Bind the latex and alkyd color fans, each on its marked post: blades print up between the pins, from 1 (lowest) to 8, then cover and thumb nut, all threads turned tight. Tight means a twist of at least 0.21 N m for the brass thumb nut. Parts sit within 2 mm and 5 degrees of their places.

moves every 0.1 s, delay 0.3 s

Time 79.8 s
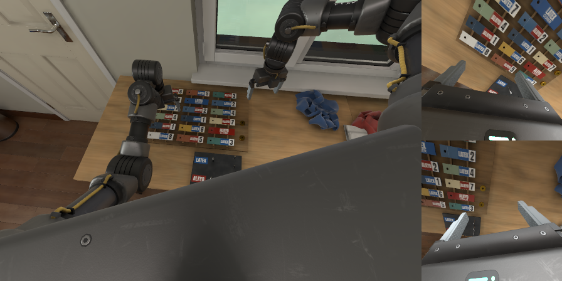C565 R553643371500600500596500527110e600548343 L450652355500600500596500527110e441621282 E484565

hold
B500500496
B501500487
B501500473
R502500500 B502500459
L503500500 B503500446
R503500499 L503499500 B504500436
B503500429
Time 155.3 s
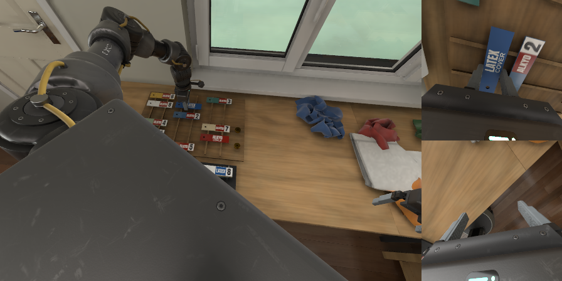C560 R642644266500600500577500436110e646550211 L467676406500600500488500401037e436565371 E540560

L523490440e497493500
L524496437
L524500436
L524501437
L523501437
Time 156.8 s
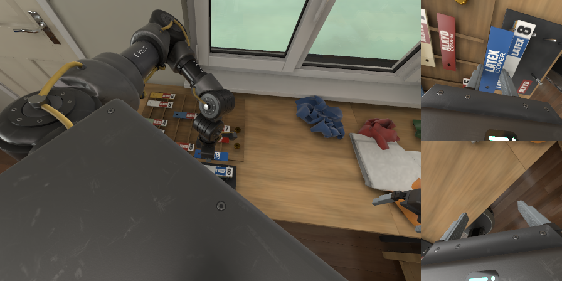C560 R642644266500600500577500436110e646550211 L498663326500600500488500401037e470568370 E540560

L500502498
hold
hold
L500502500
L500505500
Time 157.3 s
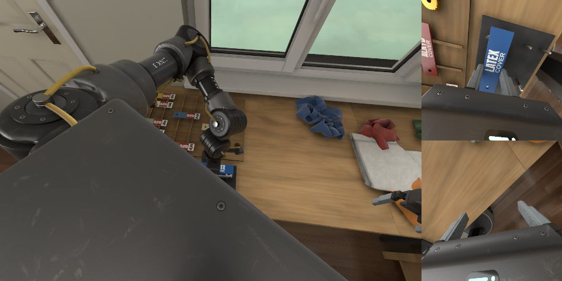C560 R642644266500600500577500436110e646550211 L502666313500600500488500401037e483574365 E540560

L499507500
L499508500
L500509500
L500509500
L500507500
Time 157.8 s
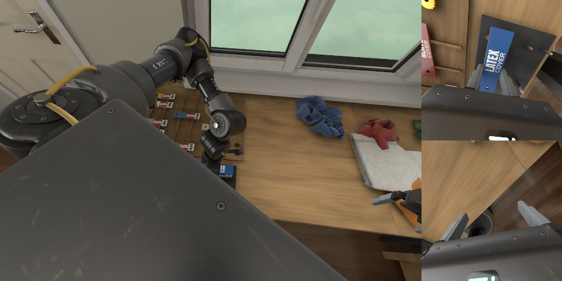C560 R642644266500600500577500436110e646550211 L502667313500600500488500401037e482575365 E540560

L500505500
hold
hold
hold
hold
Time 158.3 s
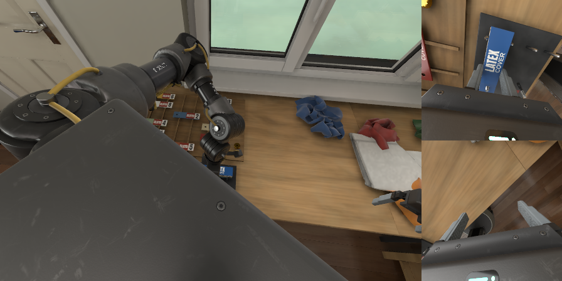C560 R642644266500600500577500436110e646550211 L502671313500600500488500401037e481578365 E540560

hold
L500500500500500500510
L500500500500500500509
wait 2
L500497500
L500491500
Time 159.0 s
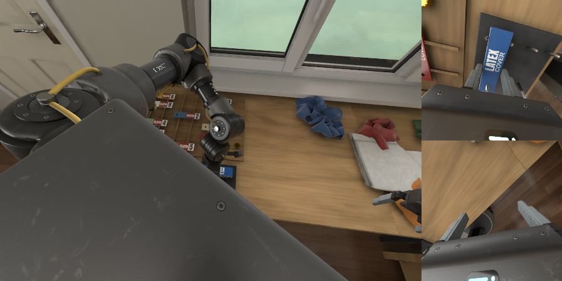C560 R642644266500600500577500436110e646550211 L502671313500600500488500401047e481578365 E540560

L504483505
L511476513
L522480525
L532490536e494477508
L537502543e497485504
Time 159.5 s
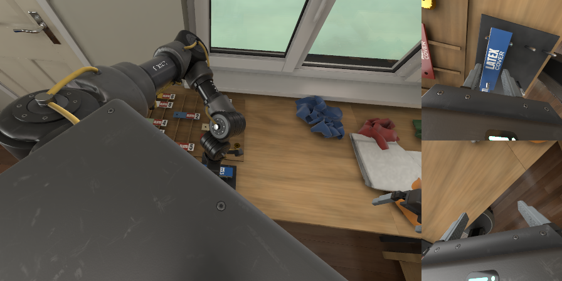C560 R642644266500600500577500436110e646550211 L503668313500600500488500401046e481575365 E540560

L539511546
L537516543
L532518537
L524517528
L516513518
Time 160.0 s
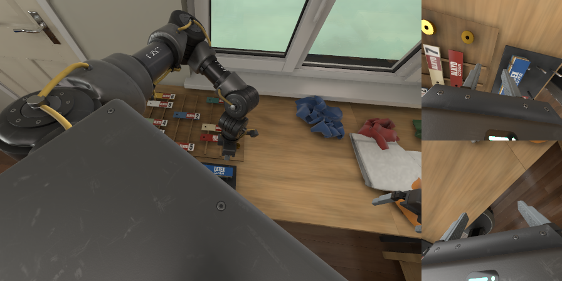C560 R642644266500600500577500436110e646550211 L519665332500600500488500401046e480566368 E540560

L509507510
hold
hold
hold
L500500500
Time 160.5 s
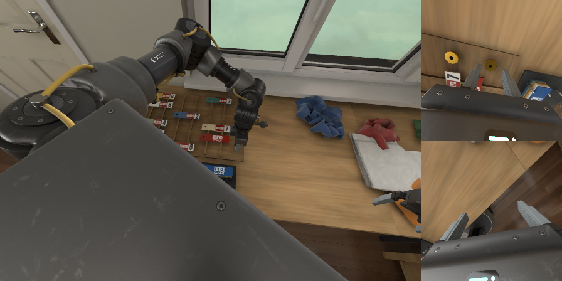C560 R642644266500600500577500436110e646550211 L530672345500600500488500401046e483570366 E540560

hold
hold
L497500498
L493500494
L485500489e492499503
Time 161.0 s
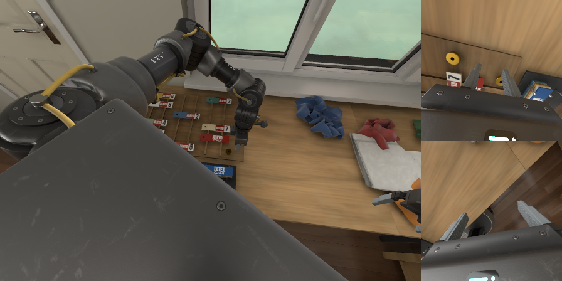C560 R642644266500600500577500436110e646550211 L530672345500600500488500401046e484570366 E540560

L477500484e488500504
L477500485e487501504
L483500488e491503502
L490500493e495501501
hold
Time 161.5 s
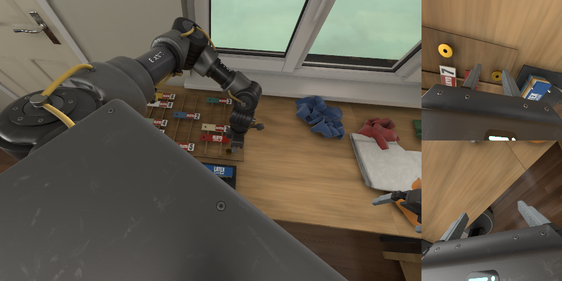C560 R642644266500600500577500436110e646550211 L525672341500600500488500401046e480570367 E540560

hold
hold
L500501499
L500506500
L499512500
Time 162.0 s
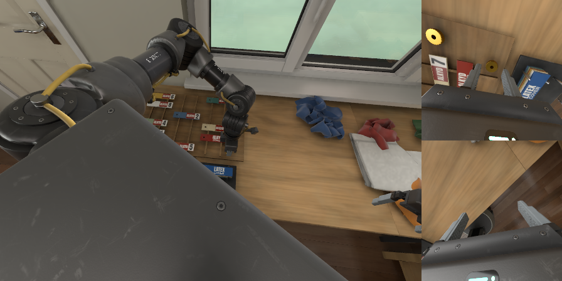C560 R642644266500600500577500436110e646550211 L520672338500600500489500401046e478571368 E540560

L499515500
L500514500
L500510500
L500505500
hold
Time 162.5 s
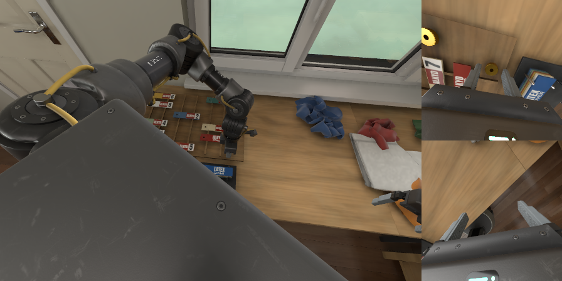C560 R642644266500600500577500436110e646550211 L520677337500600500488500401046e478574367 E540560

hold
L500500500500500500473
hold
hold
hold
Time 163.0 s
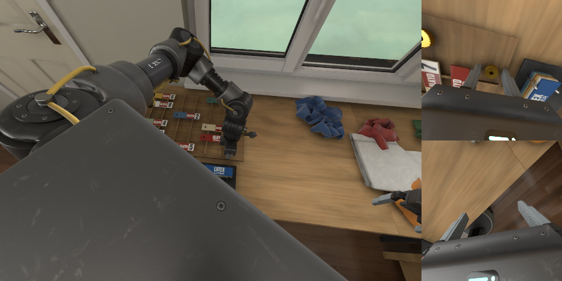C560 R642644266500600500577500436110e646550211 L520679337500600500488500401046e478576366 E540560

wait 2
L500494500
L500486500
L498472499
L494463495500499500500e497473508
L481463484500494500500
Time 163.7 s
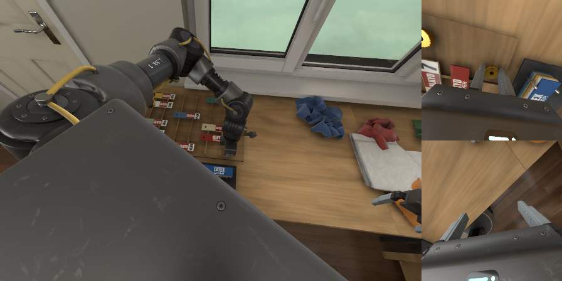C560 R642644266500600500577500436110e646550211 L520679337500600500488500401029e478575366 E540560

L467470472500488501500
L457482464499485501500
L455493462499485500500
L456501464499487500500e498514497
L463504469500489500500e504515496
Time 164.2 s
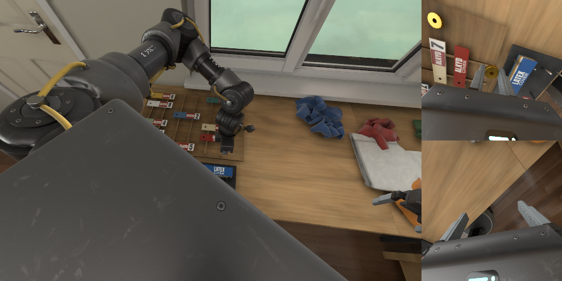C560 R642644266500600500577500436110e646550211 L512662331500600501497501400029e475565370 E540560

L476507479500494501500
L487508488
L494506495
hold
hold
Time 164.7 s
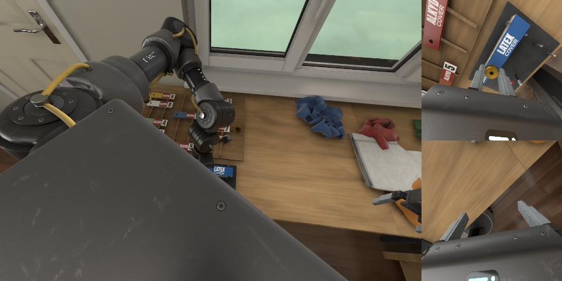C560 R642644266500600500577500436110e646550211 L493662315501600500517500402029e474571369 E540560

hold
L500502500
L500505501
L500507501
L500507501
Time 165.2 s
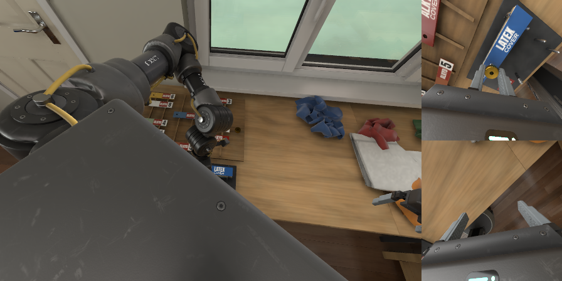C560 R642644266500600500577500436110e646550211 L492664314500600500517500402029e474573368 E540560

L500508500
L500508499
L500505500
hold
hold
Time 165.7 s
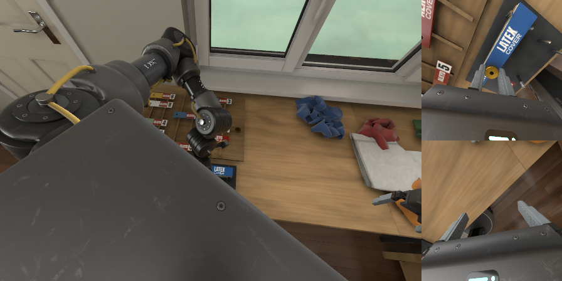C560 R642644266500600500577500436110e646550211 L492668314500600500517500401029e472576368 E540560

L501501500500523500500
L501501500500546500500
L501501500500558500500
L501501500500559500500e500501500
L501501500500560500500
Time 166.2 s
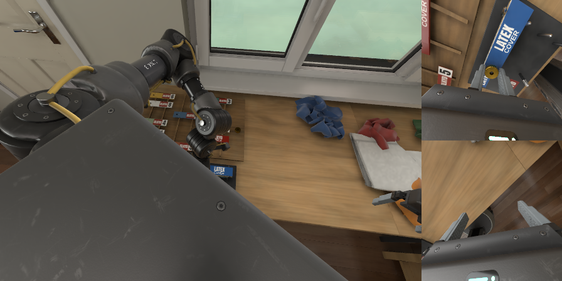C560 R642644266500600500577500436110e646550211 L492668314500600500497500400029e472577368 E540560

L501501500500561500500e499500501
L501501500500560500500
L501501500500560500500
L501501501500559500500e499500500
L501501501500560500500
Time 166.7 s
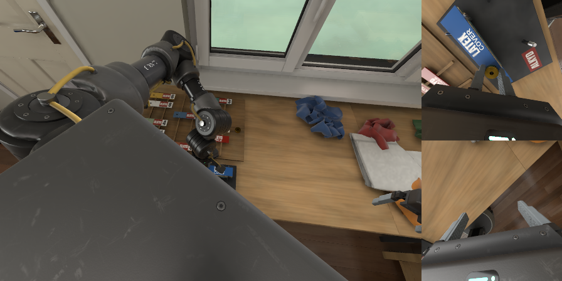C560 R642644266500600500577500436110e646550211 L492668314500600500412500453029e471578368 E540560

L501501501500560500500
L502501501500560500500e500501500
L502501501500560500500
L502501500500560500500
L502501500500559499500e500500500
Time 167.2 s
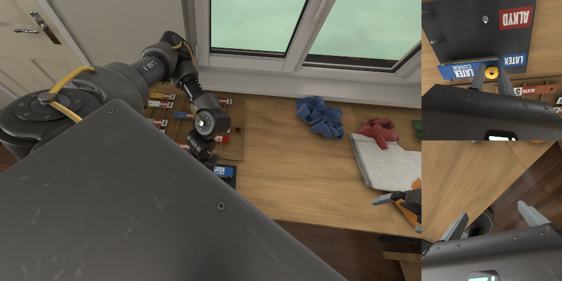C560 R642644266500600500577500436110e646550211 L492668314500600500410500544029e470578368 E540560

L502501500500560499500
L502501500500560499500
L502501500500560500500
L502501500500560500500
L502501500500560499500e500500499
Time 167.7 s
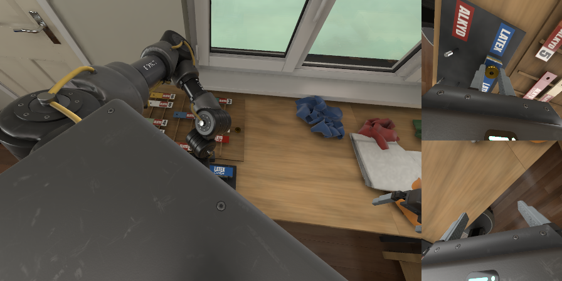C560 R642644266500600500577500436110e646550211 L491668314500600500494500600029e471578368 E540560

L502501499499560499500
L502501499499560500500
L502501499500560500500
L502501499500560500500e501501500
L502501499500559500500
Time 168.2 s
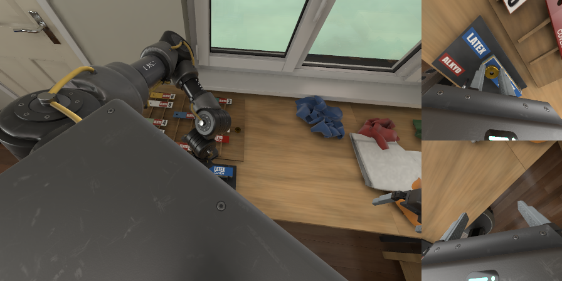C560 R642644266500600500577500436110e646550211 L491668314500600500589500546029e470578368 E540560

L501501499500556500500
L501501499500536500500
L501501499500516500500
hold
hold
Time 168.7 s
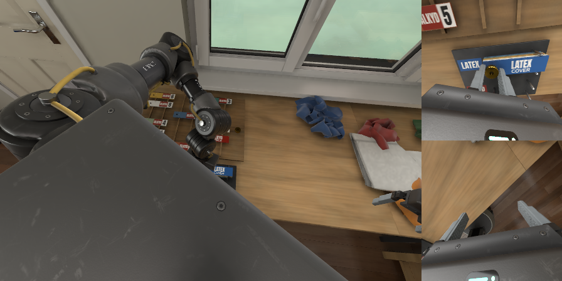C560 R642644266500600500577500436110e646550211 L492668314500600500586500450029e470579367 E540560

L501501499500500500511
hold
hold
hold
L499500500500496500500
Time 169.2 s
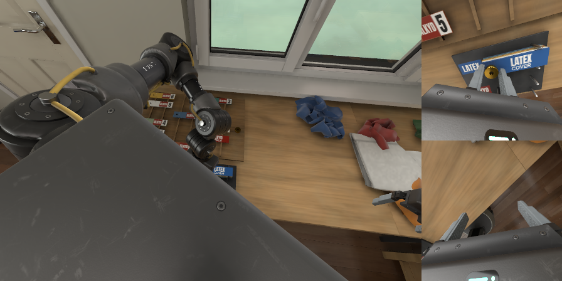C560 R642644266500600500577500436110e646550211 L492668314500600500583500445039e470579367 E540560

L500499500500476500500e502497501
L500498500499453500500
L500498500500442500500
L500499500500439500500e502498500
L500500500500439500500
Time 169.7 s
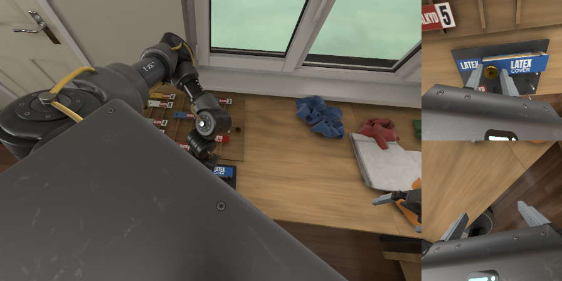C560 R642644266500600500577500436110e646550211 L492668314500600500593500464040e470579367 E540560

L500500500500438500500
L500500500500438500500
L500500500500440500500e502498500
L500500500500439500500
L500500500500439500500
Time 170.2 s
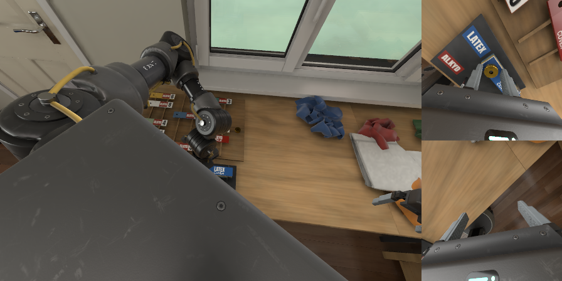C560 R642644266500600500577500436110e646550211 L492668314500600500575500566040e470578367 E540560

L500500499500439500500
L500500500500439500500e503498499
L500500500500438500500
L500500500500439500500
L499500499500439500500
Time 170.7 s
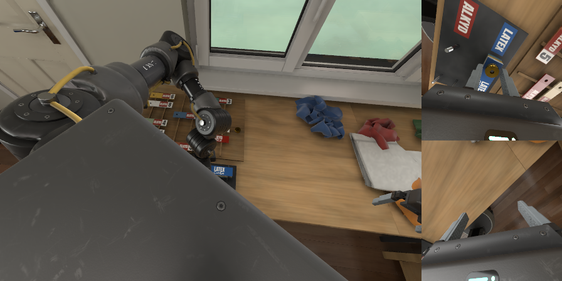C560 R642644266500600500577500436110e646550211 L492668314500600500476500597040e470578367 E540560

L499500500500439500500e502497500
L500500500500439500500
L501500500500439500500
L500500500500439501500
L500499500500439501500
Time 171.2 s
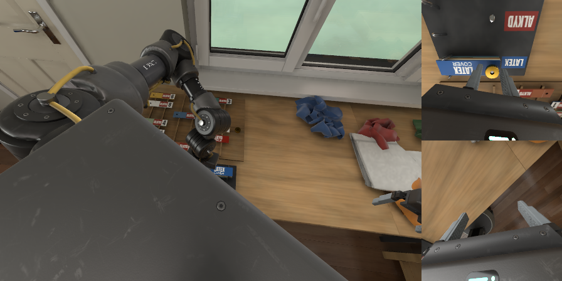C560 R642644266500600500577500436110e646550211 L492668314500600500403500524040e471578368 E540560

L500499500500438500500e503498500
L500500500500439500500
L499500500500439500500
L500500500500443500480
L500500500500463500500
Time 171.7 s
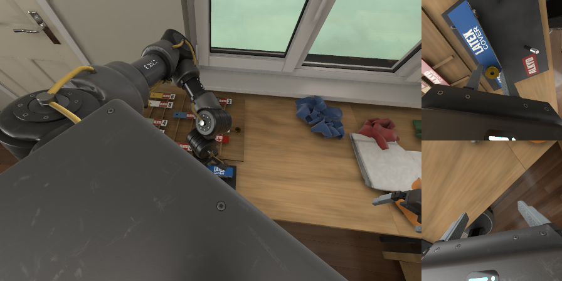C560 R642644266500600500577500436110e646550211 L492668314500600500434500425040e471577368 E540560

hold
hold
L500500500500504500500
L500500500500524500500e502498500
L500500500500547500500
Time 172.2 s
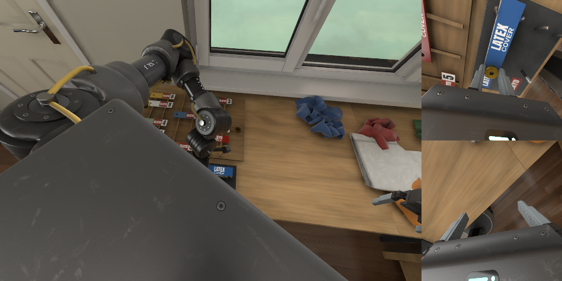C560 R642644266500600500577500436110e646550211 L492668314500600500494500400029e471577368 E540560

L500500500500559500500
L500500500500561500500
L500500501500561500500e500499500
L500500501500561500500
L501500501500561500500
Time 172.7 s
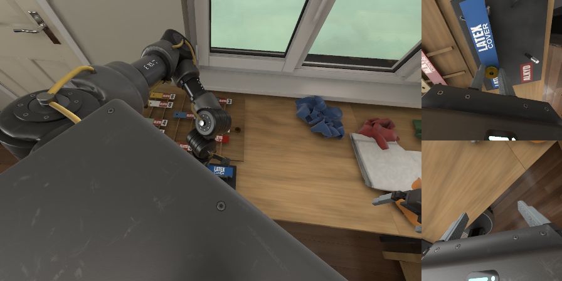C560 R642644266500600500577500436110e646550211 L492668314500600500435500424029e471577368 E540560

L501500501500561500500
L501500501500562500500e501500500
L502500501500562499500
L502500501500561499500
L502500501500561499500e502498499
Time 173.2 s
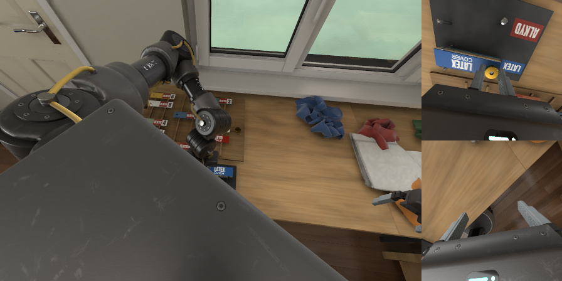C560 R642644266500600500577500436110e646550211 L492668314500600500403500523029e471578368 E540560

L503500501500561499500
L503500501500561499500
L503500500500562499500
L503500500500561499500
L503500500500561499500e499500500
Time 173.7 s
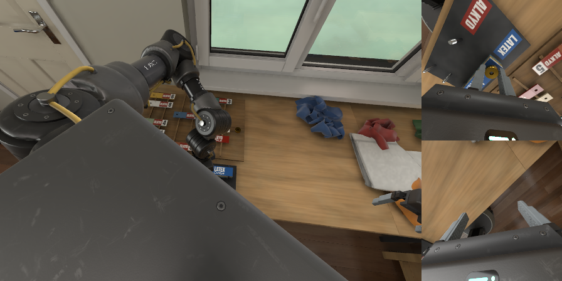C560 R642644266500600500577500436110e646550211 L491668314499600500465500594029e471578368 E540560

L503500499499561499500
L503500499499561500500
L503500499499561500500
L502500499499561500500e500500500
L502500498499561500500
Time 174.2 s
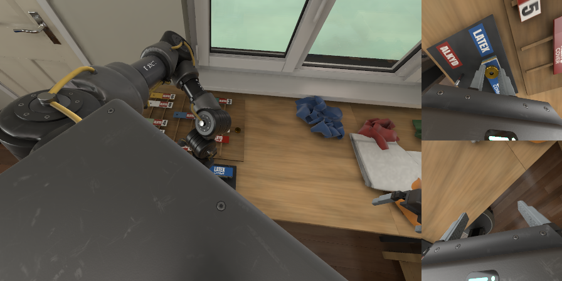C560 R642644266500600500577500436110e646550211 L491669314499600500568500574029e471578367 E540560

L502500498500561500500
L502500498499557500500
L501500498499537500500
hold
hold
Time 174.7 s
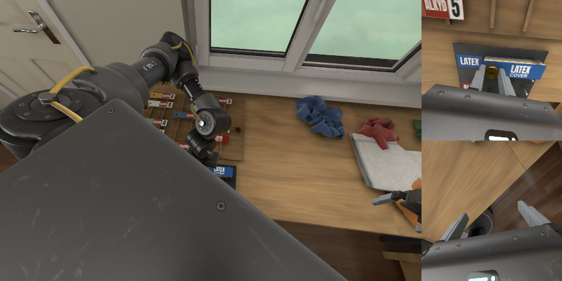C560 R642644266500600500577500436110e646550211 L492668314500600501593500464029e470579367 E540560

hold
L501500499500500500510
hold
hold
L500500499
L499500499500486500500e501497502
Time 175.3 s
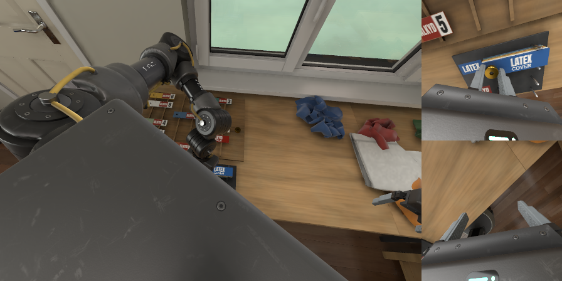C560 R642644266500600500577500436110e646550211 L492668314500600500583500444029e470579367 E540560

L499500500500463500500
L500500500500445500500
L500500500500439499500
L500500500500438499500e500498501
L500500500500438500500
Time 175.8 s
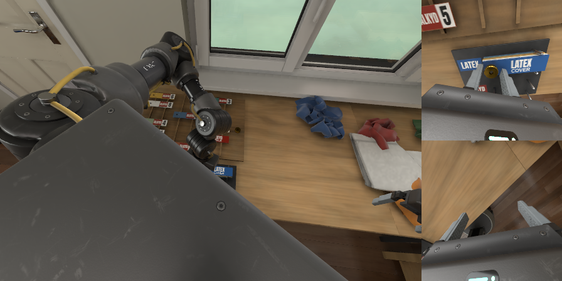C560 R642644266500600500577500436110e646550211 L492669314500600500593500464039e470579367 E540560

L500499500500438500500
L500499499500438500500
L500500500500438500500
L500500500500438500500e501498501
L500500500500438500500
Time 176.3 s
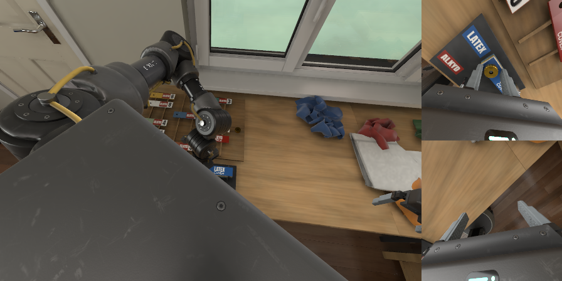C560 R642644266500600500577500436110e646550211 L492668314500600500574500567039e471578367 E540560

L500500500500438500500
L500500500500438500500
L500500500500437500500e502498500
L500500500500438500500
L500500500500439500500
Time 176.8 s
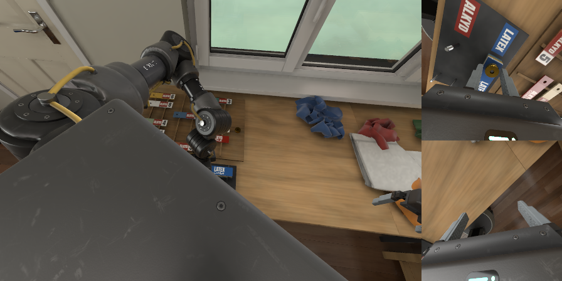C560 R642644266500600500577500436110e646550211 L492668314500600500473500596039e470578367 E540560

L499500499500438500500
L499500499500438500500e503498500
L500500500500438500500
L501500500500438500500
L500500500500438500500
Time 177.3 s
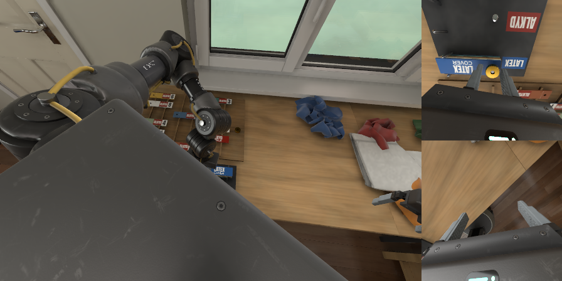C560 R642644266500600500577500436110e646550211 L492668314500600500402500519039e470578367 E540560

L500500500500437500500
L500500500500437500500e502497502
L500500500500437500500
L500499500500438500500
L500499500500439500500
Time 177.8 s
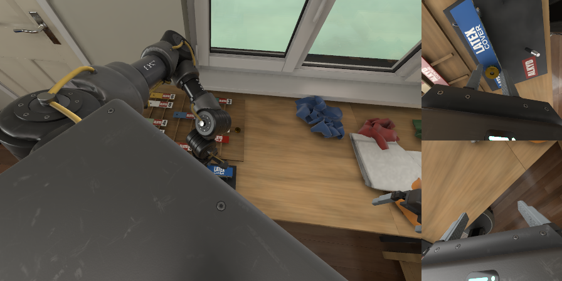C560 R642644266500600500577500436110e646550211 L492669314500600500439500421039e471578367 E540560

L499500500499451500480
L499500500499475500500
L500500500500492500500
hold
L500500499500514500500
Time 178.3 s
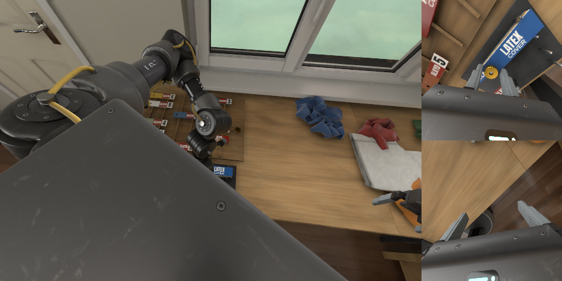C560 R642644266500600500577500436110e646550211 L492668314500600500538500408039e471578368 E540560

L500500499500537500500e503498500
L500500499500555500500
L500500500500561500500
L500500500500562500500
L500500500500563500500
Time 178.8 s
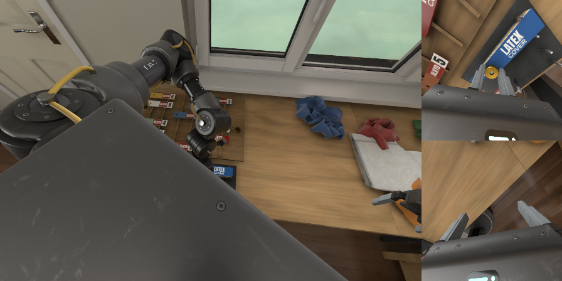C560 R642644266500600500577500436110e646550211 L492668314500600500523500403029e471577368 E540560

L500500500500562500500e501499500
L500500501500562500500
L501500501500562500500
L501500501500562500500
L501500501500562500500e501499500
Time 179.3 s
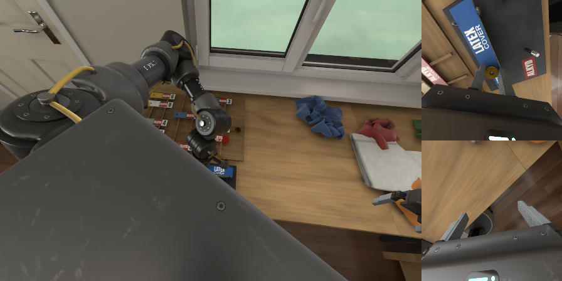C560 R642644266500600500577500436110e646550211 L492669314500600500431500428029e471578368 E540560

L501500501500562500500
L502500501500562500500
L502500501500562499500
L502500501500562499500e501499500
L502500501500562499500
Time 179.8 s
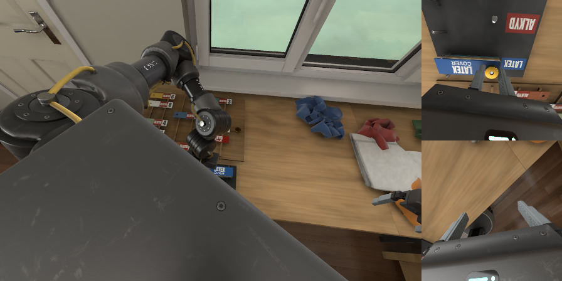C560 R642644266500600500577500436110e646550211 L492669314500600500408500539029e471578367 E540560

L503500500500562499500
L503500500500561499500
L503500500500562499500
L503500500500562499500e500499500
L503500499499563500500
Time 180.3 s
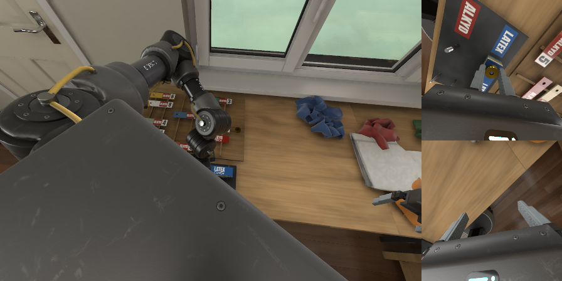C560 R642644266500600500577500436110e646550211 L491668314499600500494500600029e471578368 E540560

L503500499499561500500
L502500499499562500500
L502500499499562499500
L502500499499562500500e500499500
L502500499500562500500
